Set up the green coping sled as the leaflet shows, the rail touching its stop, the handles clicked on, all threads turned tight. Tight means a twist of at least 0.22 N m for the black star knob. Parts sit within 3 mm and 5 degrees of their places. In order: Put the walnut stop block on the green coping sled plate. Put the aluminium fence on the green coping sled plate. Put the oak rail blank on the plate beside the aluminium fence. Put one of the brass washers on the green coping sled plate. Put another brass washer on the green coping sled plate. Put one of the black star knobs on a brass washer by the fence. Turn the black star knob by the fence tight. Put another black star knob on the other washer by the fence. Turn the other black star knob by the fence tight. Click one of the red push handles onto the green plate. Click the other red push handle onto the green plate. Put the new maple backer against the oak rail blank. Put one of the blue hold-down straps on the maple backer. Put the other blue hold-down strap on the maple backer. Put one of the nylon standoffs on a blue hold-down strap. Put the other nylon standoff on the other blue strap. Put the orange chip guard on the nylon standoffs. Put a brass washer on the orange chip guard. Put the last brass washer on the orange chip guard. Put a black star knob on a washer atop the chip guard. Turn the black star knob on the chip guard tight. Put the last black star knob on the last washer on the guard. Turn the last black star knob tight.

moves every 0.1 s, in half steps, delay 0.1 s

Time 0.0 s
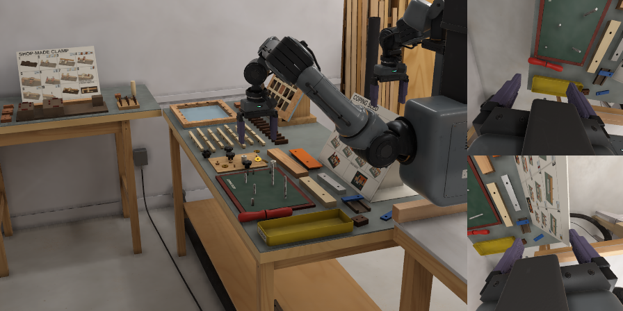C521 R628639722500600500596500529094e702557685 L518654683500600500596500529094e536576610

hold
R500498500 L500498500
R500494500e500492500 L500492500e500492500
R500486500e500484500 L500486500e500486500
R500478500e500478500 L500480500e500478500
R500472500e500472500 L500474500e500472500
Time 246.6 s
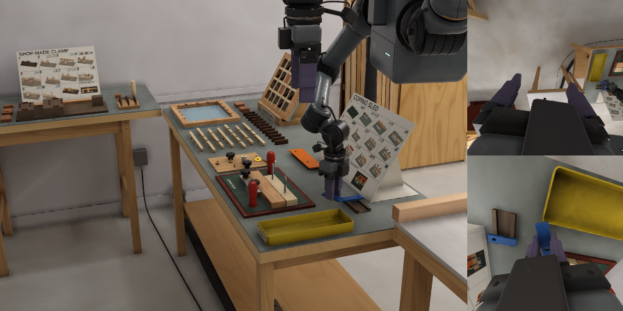C521 R576702678500600500420500439023e579616753 L534573521500600500496500600094e609495520

R485496505500520500500e502498504
hold
hold
hold
R490496506500516500500
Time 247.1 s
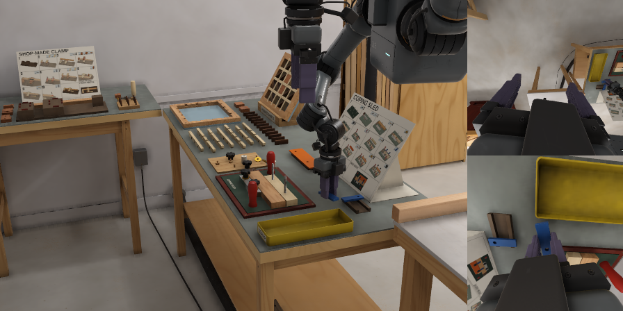C521 R574702679500600500415500447023e579616753 L534573521500600500496500600094e609494520

R478492510500532500500
R474492513500536500500
R474494513500536500500
R474492513500538500500
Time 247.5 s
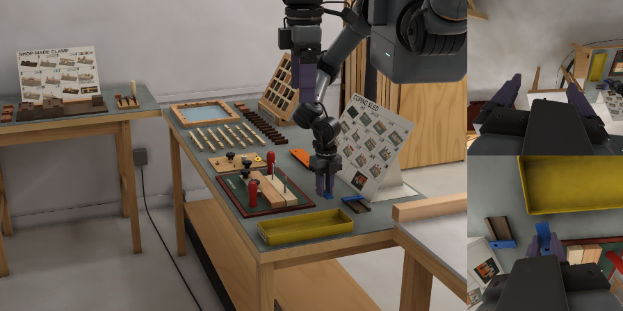C521 R570700681500600500406500467023e580615755 L534573521500600500496500600094e609494520

R475492511500538500500
R475492511500536500500
R476492514500536500500
R476494514500538500500e492490507
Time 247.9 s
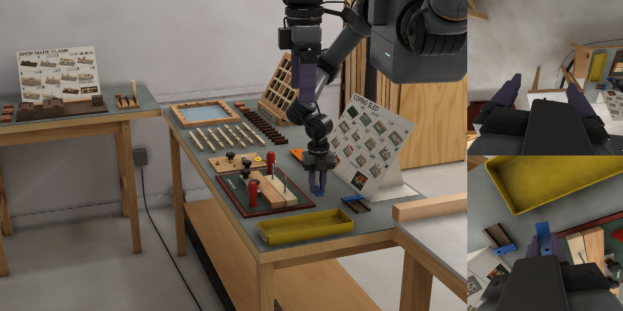C521 R564699684500600500400500495023e580614756 L534573521500600500496500600094e609494520

R477494512500538500500e480484507
R475492511500536500500e481486505
R474492513500536500500e490490506
R474492513500536500500e484484507
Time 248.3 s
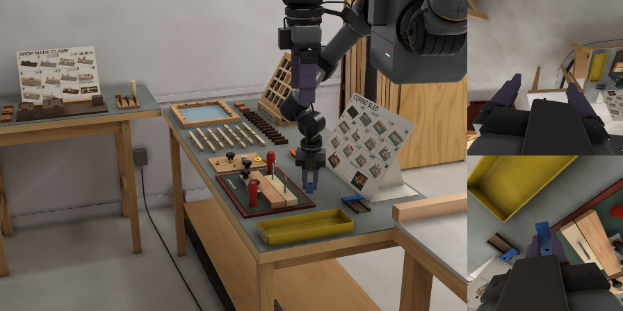C521 R559697687500600500403500524023e576611757 L534573521500600500496500600094e609495520

R474492513500536500500e481482505
R475492511500536500500e488488505
R478494510500536500500e488486505
R477492512500538500500e483482506
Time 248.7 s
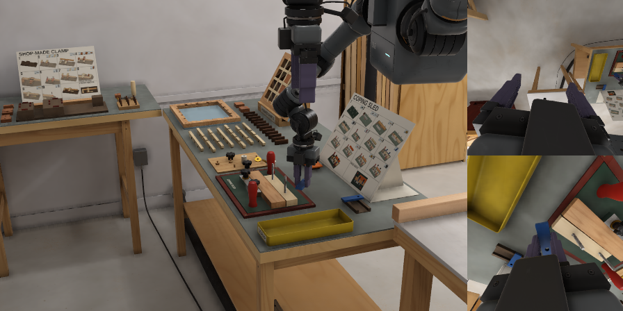C521 R553696689500600500414500551023e573608758 L534573521500600500496500600094e609494520

R474492513500538500500e488486505
R474492513500536500500
R475492511500536500500e490486506
R477492512500536500500e483480506
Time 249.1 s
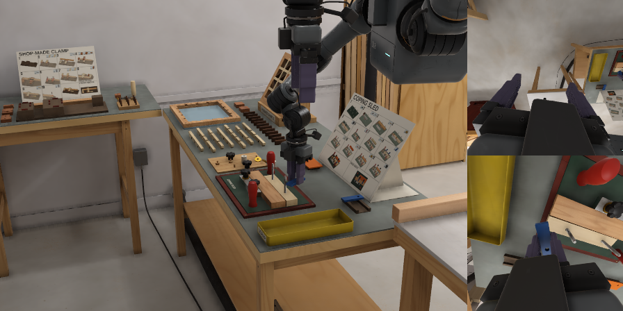C521 R548694692500600500432500573023e571605760 L534573521500600500496500600094e609494520

R474492513500536500500
R475494511500538500500
R475494511500536500500e491488504
R480494511500532500500e484480504
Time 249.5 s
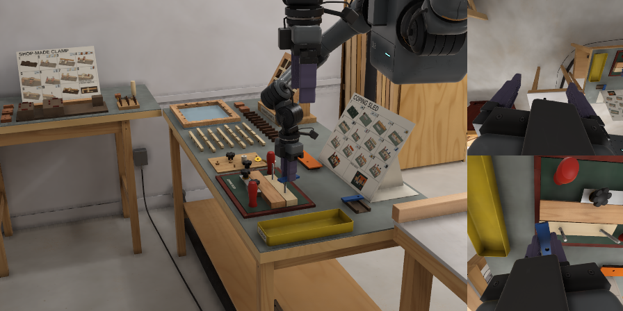C521 R542692694500600500456500590023e568602760 L534573521500600500496500600094e609495520

R482494511500526500500
R490496506500514500500
hold
hold
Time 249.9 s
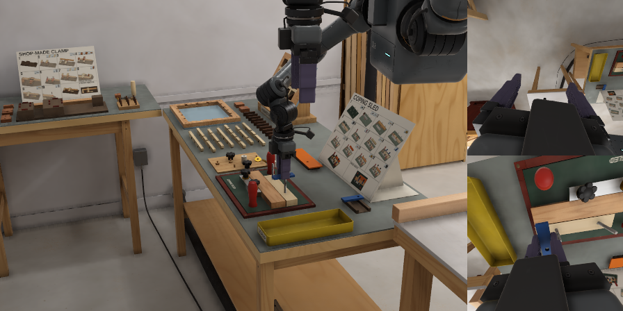C521 R539691696500600500470500595023e567600761 L534573521500600500496500600094e609495520

R500500500500500500500
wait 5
R496502511
R490504524
R488504532
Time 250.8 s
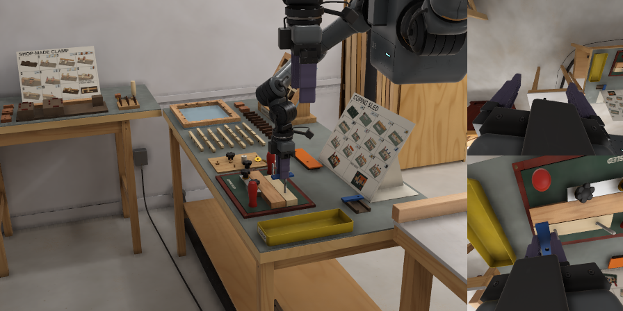C521 R538692699500600500470500595023e568599762 L534573521500600500496500600094e609495520

R489508531
R493512519500502500500
R498514508
R499514502
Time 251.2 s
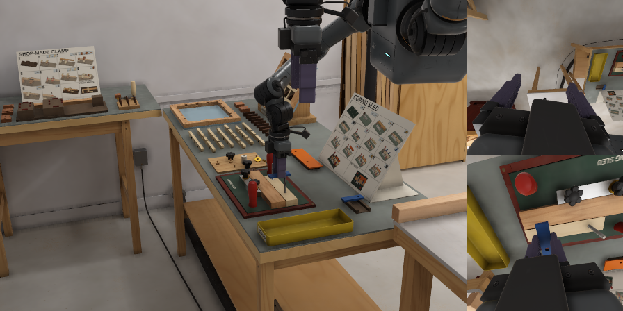C521 R536694703500600500471500596023e570599764 L534573521500600500496500600094e609495520

R500512500
R501508498
hold
R500500500
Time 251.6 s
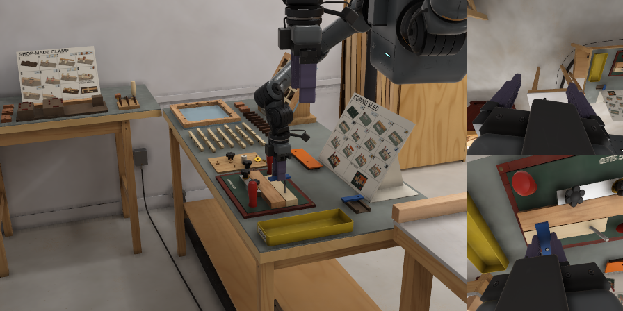C521 R537696703500600500471500596023e570599764 L534573521500600500496500600094e609495520

hold
R500502500
R500516500
R500534500
R500548500
R500552500
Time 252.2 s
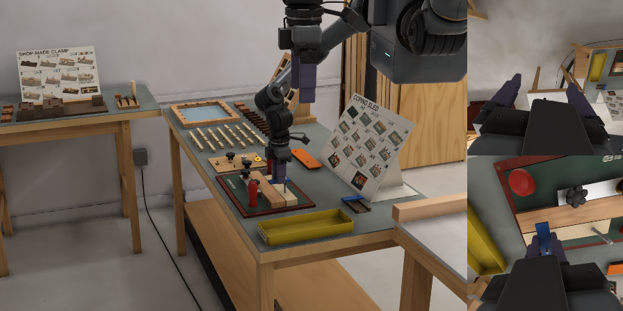C521 R537701703500600500471500596023e570602762 L534573521500600500496500600094e609495520

R500542500
R500526500
R500510500
R500502500
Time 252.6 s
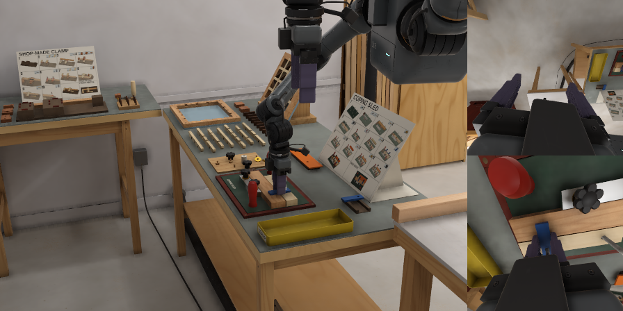C521 R537709703500600500471500596023e571605760 L534573521500600500496500600094e609494520

hold
hold
R500500500500500500513
hold
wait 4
